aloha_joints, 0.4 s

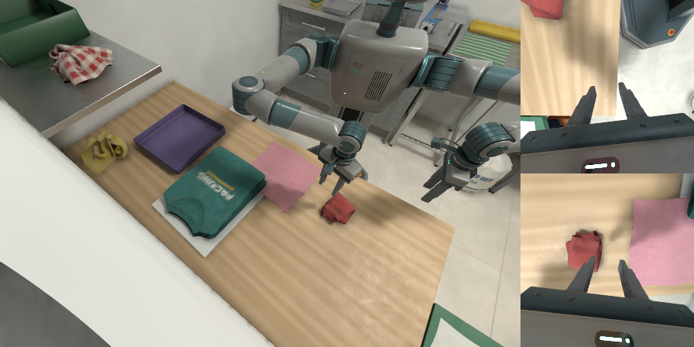R joints 95 20 -91 104 -85 90 -67, 550 -21 113, -1 0 -100, -48 -88 1, 51. L joints 120 58 -117 128 -78 80 -30, 466 296 140, 0 -1 -100, -99 11 0, 50. Torso joints 622. Base. Camera 1051 -77 839, -52 -22 -82, -38 93 -1
[2.099, 1.011, -2.033, 2.242, -1.363, 1.394, -0.528, 0.39, 1.658, 0.345, -1.585, 1.821, -1.484, 1.568, -1.163, 0.39, 0.622, 0.000, 0.000, 0.000]

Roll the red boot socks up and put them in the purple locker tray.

[2.175, 1.269, -2.073, 2.266, -1.392, 1.526, -0.729, 0.39, 1.636, 0.199, -1.600, 1.650, -1.512, 1.547, -1.072, 0.39, 0.621, 0.000, 0.000, 0.000]
